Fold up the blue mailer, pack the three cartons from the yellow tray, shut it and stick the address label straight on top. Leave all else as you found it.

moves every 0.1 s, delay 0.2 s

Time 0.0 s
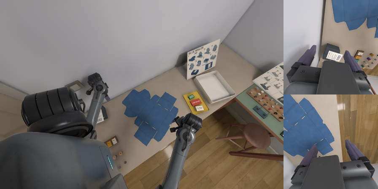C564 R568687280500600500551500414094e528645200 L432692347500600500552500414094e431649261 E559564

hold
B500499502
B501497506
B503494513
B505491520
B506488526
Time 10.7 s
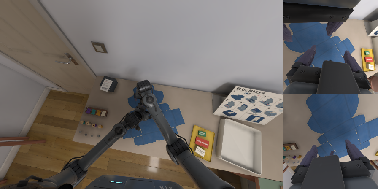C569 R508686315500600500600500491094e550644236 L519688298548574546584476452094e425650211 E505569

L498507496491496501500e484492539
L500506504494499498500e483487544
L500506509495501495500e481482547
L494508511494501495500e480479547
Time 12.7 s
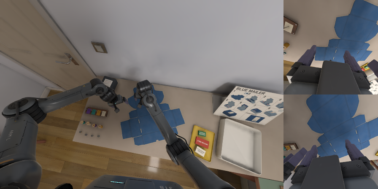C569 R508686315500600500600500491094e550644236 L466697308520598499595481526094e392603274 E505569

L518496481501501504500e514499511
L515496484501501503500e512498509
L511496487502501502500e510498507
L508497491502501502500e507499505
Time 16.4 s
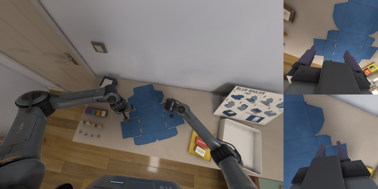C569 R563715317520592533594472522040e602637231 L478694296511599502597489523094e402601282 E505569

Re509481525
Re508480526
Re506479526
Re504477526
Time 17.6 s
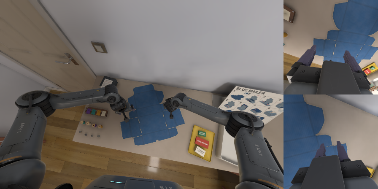C569 R563715317519592533594473522040e607609264 L478694295511599502597489523094e402601282 E505569

Re494490509
hold
hold
R504502500495500504500 L501519500500500501460
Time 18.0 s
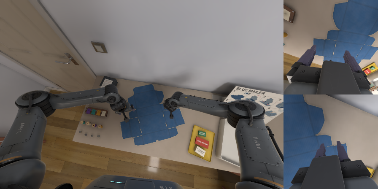C569 R563715317519592533594473522040e603600272 L478694296511599502597489523094e402601282 E505569

R507504500490501509500 L501538500500500501460
R510504500488501510500 L503546499500501500460
R507504500488500510500 L501544501
R506504500488500510500 L500541501501500500460e511516495
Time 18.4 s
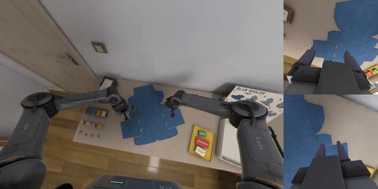C569 R565716317514596526595480523040e605600271 L478702295510600502597490523094e404605281 E505569

R507505500488501510500 L501537500501500500464e512514496
R506508500488501510500 L500534500e511514496
R504514500489500509500 L499532500e511514495
R502522500494500506500 L500530500e512513495
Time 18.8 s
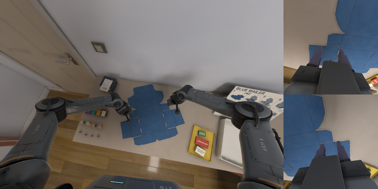C569 R568718317499600508597499524040e606599270 L478721296510600502597490522047e409613278 E505569

R501529500 L500527500
R501533499 L500517499
R500532500
R499519501
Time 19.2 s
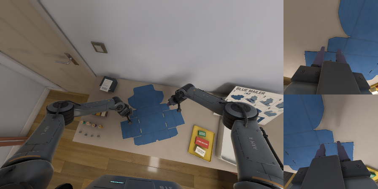C569 R569727317490599497597511523040e600606271 L478734296510600503597490522040e415619276 E505569

R500506500
hold
hold
R498507500 L500508500
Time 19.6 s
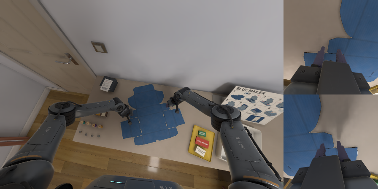C569 R569736317490599498597510523040e593612270 L478736296510599503597490522040e415619276 E505569

R497515500 L501515501
R496516499 L502515500
R497512500 L501512500
R499509500 L501510500
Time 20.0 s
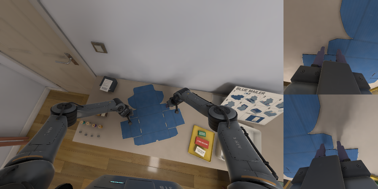C569 R569739317490599498597510523040e589614270 L479739296510599503597490522040e417621275 E505569

R499507499 L501507500
R500505500 L501504500
hold
R499505499
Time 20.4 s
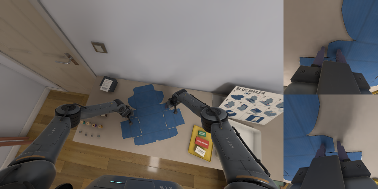C569 R568743317490599498597510523039e584617269 L479743296509600502597491522040e420623274 E505569

hold
L501504500
R496504499 L504503501
R492503498 L507502502
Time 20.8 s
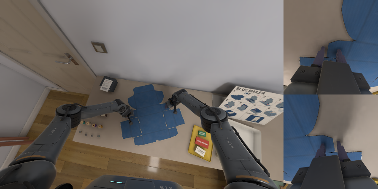C569 R568743317491600498597509523039e584617269 L479743296508600502597491523040e420623274 E505569

R489502497 L511501502
R487499496 L513499503
R489494496 L508493501e501496504
R493487498e514487504 L507486501
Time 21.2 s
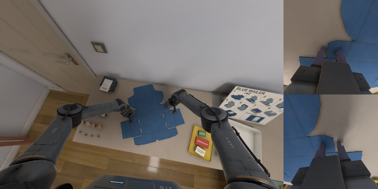C569 R567743317492600498597508523041e584617269 L481743296508600502597492523041e422624275 E505569

R489478499 L511477504
R485473497 L515473505
R479474495 L520473505
R475478494499499504500 L525476505501500496500
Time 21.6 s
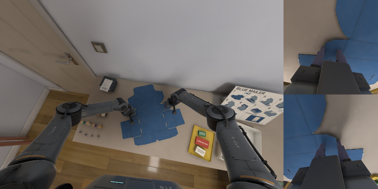C569 R565737316492600498597508523042e590612271 L482737296508600502597492523042e421621277 E505569

R470483493498499507500 L529481506501500493500
R468487492498500510500 L531487507502500491500e504497504
R466494491497500512500 L532494507503500489500e502500501
R466501491497500514487 L531501507503500487487e500505496
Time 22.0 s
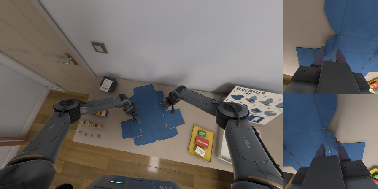C569 R557727314489599497597511523041e596607272 L490727299511599503597489522041e421618279 E505569

R467510491497500515500 L527510506503500486500e500510492
R472519492497500515500 L522518504503500486500e501513489
R479527494497500513500 L517525503503500487500e503516487
R482526494497500512500 L517525503503500488500e508516488
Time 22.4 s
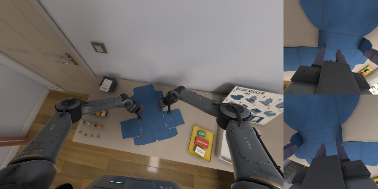C568 R543724311471596493593529522037e596608271 L505724302528596507593471522034e423619279 E505569

R487523497499500508500 L513523504502499492500e513513490
R492520498 L509520503e515510493
R495511499 L505512501e510505496
R499500500500500499512 L501500500500500500512
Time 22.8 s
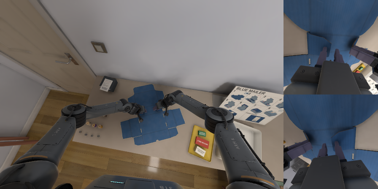C569 R535735309456589490587545520028e587617268 L511735304543590510587456521028e427626274 E505569

R502482500501500495500 L499480499499500504500
R504466497502500491500 L498465496498500509500
R510466486502500492500e540475500 L500467484499500508500e491486510
R515478472501500495500 L500479468499500505500e490494503
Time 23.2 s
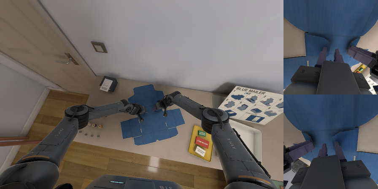C569 R534735308459591490588542521028e587617269 L512734303541591510588458521028e428625275 E505569

R520491460500500497500 L497491454498500504500e488502495
R526498457500500497500 L494498451499501503500e488506491
R533502461500500496500 L488502451499501504500e487507489
R537504465501500495500 L482503452498500506500e486511483
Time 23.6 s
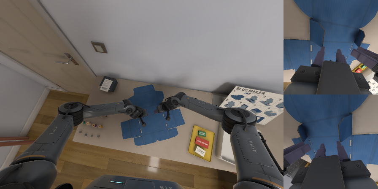C569 R540724298467594493592533522040e605609265 L512724291532594508592467522040e423623276 E505569

R540504468502500494500 L478504453498500507500e484515477
R542504468501499493500 L477504453498500507500e484518472
R541505469501500492500 L477504453498500508500e484519468
R541504469502500492500 L476504454499500508500e486517467
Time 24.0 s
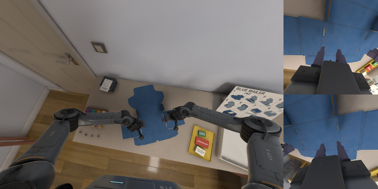C569 R556725282475597495594526522040e619606256 L505725270525597506594475522040e416627269 E505569

R542504468502500493500 L477505454499500507500e486515466
R539504471501500494500 L479505457498500507500e488513467
R523503482500500496500 L487503473e493508479
R507501495 L495501492
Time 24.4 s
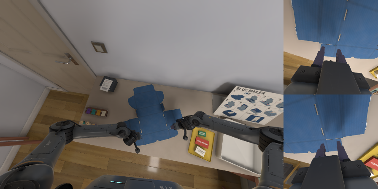C569 R575727268486599497596514523040e629602246 L494727249514599504596486522040e409635254 E505569

hold
hold
hold
hold
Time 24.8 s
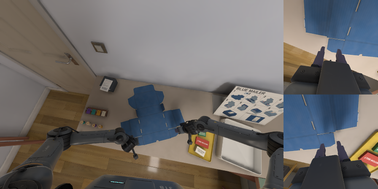C569 R581727264489599497597511523040e632601242 L491727243510599502597490522040e407636249 E505569

R501518499 L502518499
R502535498 L503534498
R500534496 L502533497
R498524499 L503524499e512503502
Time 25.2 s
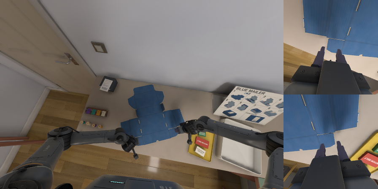C569 R581730264490599497597511523040e631603243 L491730243510599502597490523040e408637249 E505569

R495514499 L505515502
R494507498 L507507503
R493503498 L507503501
R492500499 L508500501
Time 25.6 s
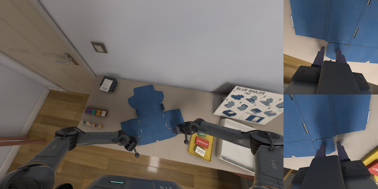C569 R580742263489599497597511523040e625610244 L493742242510599502597490522040e414639249 E505569

R493494499 L507493501
R492486499e505492502 L507485501
R489478498e508488502 L511477503
R484473497e508487501 L516473504
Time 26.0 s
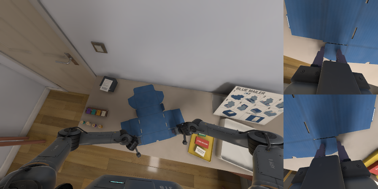C569 R578742262491600497597510523041e625611244 L495742242509600502597491522041e416640249 E505569

R478474495 L522473505
R474477494500499504500 L527476506501500497500
R470482493499500507500 L531481507502500493500e507505495
R467488492497500511500 L533487507502500489500
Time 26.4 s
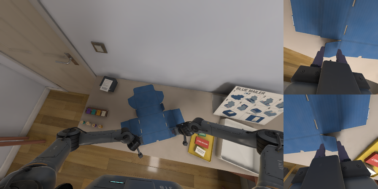C569 R574731261492600498597509523042e628605245 L499731243508600502597492523042e416641248 E505569

R465495492497500514500 L533496507503500487500
R465502492497500515488 L532503506503500486488
R468513492497500515500 L525513505503500485500
R473523494497500515500 L520521504503500485500e501496510
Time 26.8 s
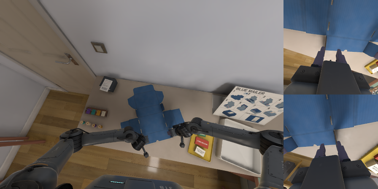C568 R562724258480598495595520522040e629605244 L512724247520598505595480522039e419642247 E505569

R482530496497500512500 L515529502503500488500e505499505
R482526495498499511500 L518525505503500489500
R489521498499500506500e487513503 L512521503
R494515498 L505515501500500498500
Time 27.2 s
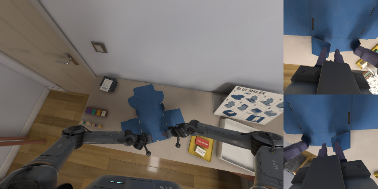C569 R550731256461592490589540521028e625611243 L522731249538592509589460521028e421641251 E505569

R498503500500500499500 L502503501500500500500
R500491500501500497512 L500491501499500502512
R501475505502500494500 L498475504498500506500
R502464511502500491500 L494465510498500509500e497495508
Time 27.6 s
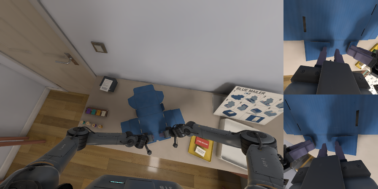C569 R547737255457590489587545521028e621615244 L526737250543590510587456520028e424642250 E505569

R501471527501500493500 L488471524499500507500e494493511
R502486541501500497500 L480485536500500504500e488491511
R510497544 L469496534e479489509
R522501540 L462501526e472487506
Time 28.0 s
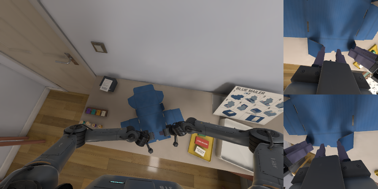C569 R548725261466594492591535522040e624609247 L523725255534594508591465521040e422640253 E505569

R534504532500500499500 L455504513499500501500e466486500
R543506526500500497500 L450505505499500502500e464485496
R548507522501500495500 L447507499499500505500e466485495
R549506521502500493500 L447507497498500507500e471486495
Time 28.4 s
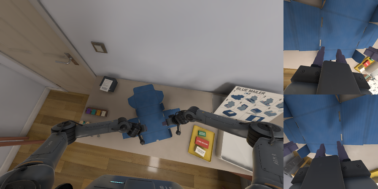C569 R557725278467594492592534522040e622606252 L507725266532594508592467521040e410634255 E505569

R550506520502500491500 L447506496498500509500e475486495
R550506520502500490500 L446506496498500510500e479487495
R550507519502500489500 L447506495497500511500e481487496
R546506518503500490500 L451506495498499510500e483489496
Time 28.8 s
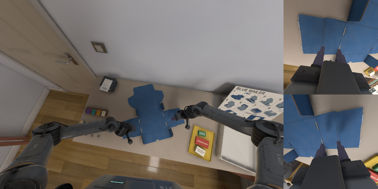C569 R578728288476597494594524522040e624603253 L483727265523597506595476522040e397628253 E505569

R528503512502500494500 L470504498499500506500
R510502503 L489502499
R501500500500500499500 L500500500
hold
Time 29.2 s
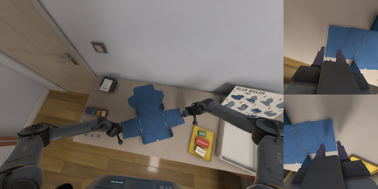C569 R596730295489599497597511523040e623602254 L464729263510599503597490523040e389623251 E505569

hold
R499516503 L500516501500499500500
R498530506500499500500 L501530503
R496529503 L501529502
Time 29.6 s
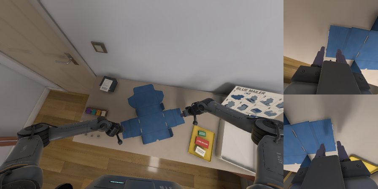C569 R597730295490599497597510523040e623602254 L464729263510599503597490522040e389623251 E505569

R497520501 L503520502
R496512499 L505511501
R494506498 L507505501
R493502498 L507502502
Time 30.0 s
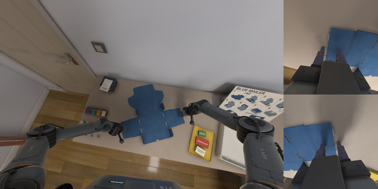C569 R596741296490599497597511524040e615610257 L464741264510599503597490523040e394628250 E505569

R492500498 L507500502
R492494498e503494502 L505493502e502498505
R492487499e507489502 L507486502
R490479499e512485500 L511478504
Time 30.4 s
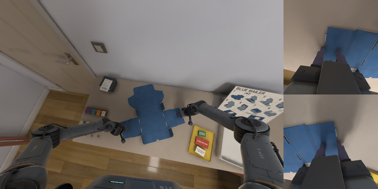C569 R594742296491600498597509524042e614611257 L467742265509600502597491523041e397629251 E505569

R485474497 L516473503
R479475495 L521473505
R474478494499500503500 L526476506
R470482493499500506500 L530481507501500495500
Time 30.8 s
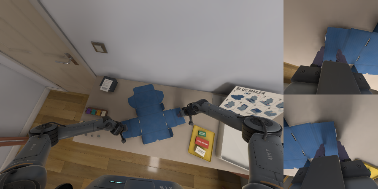C569 R592734295492600498597508524042e619605257 L468734265508600502597492523042e396627252 E505569

R467488492498499508500 L533487508502500492500
R465494491498499509500 L534494508502500491500e508503505
R464500491498499510486 L533500508502500490487e509504504
R466509492498499511500 L529510507503500490500e507506499
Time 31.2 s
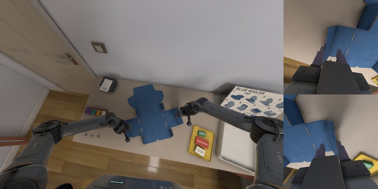C569 R582725293489599497597512523042e622601256 L478725268511599503597488523042e399628255 E505569

R468518492498499511500 L523517505503500490500e506507496
R475527494497500510500 L516525504502500491500e507508495
R481531495498500509500 L513528503502500493500e509509495
R486527496499500506500 L514525502501500495500e513509496
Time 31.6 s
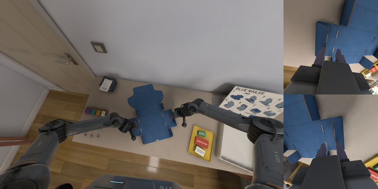C569 R569725290476597494594525523027e620604256 L493726271525597506594474523029e403630256 E505569

R491524497499500503500 L510524502501500497500e514508497
R495515498 L505516501
R498506499 L501506500
hold
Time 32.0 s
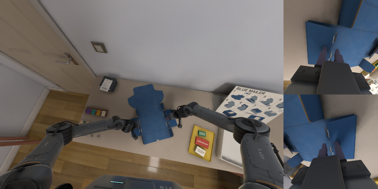C569 R562737288467594492591534522028e613613256 L498737272533594508592466522028e409634254 E505569

L500501500
hold
hold
R504482501501500498540 L497481499499500502540
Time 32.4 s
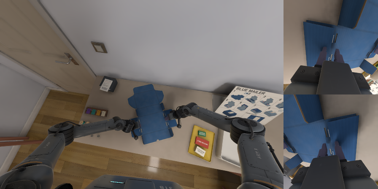C569 R562739288467594492591534522028e612614256 L498739272533594508592466522028e409635254 E505569

R510464503501500497540e523473500 L492464497499500503540
R523464507501500496540 L480465496499500504540
R530475508501499496540 L471475494499499504540
R520488504500499497540 L478486495499500503540
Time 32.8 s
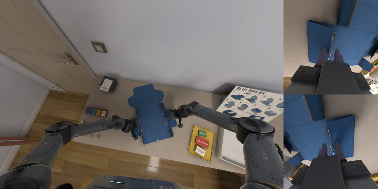C569 R564731289469595493592531523028e617608256 L497731272530595508592469522029e406632255 E505569

R507496502500500499540 L492495498500500501540
R501500501500500500540 L499499500500500500540
R501500500500500500527 L500500499500500500527
hold
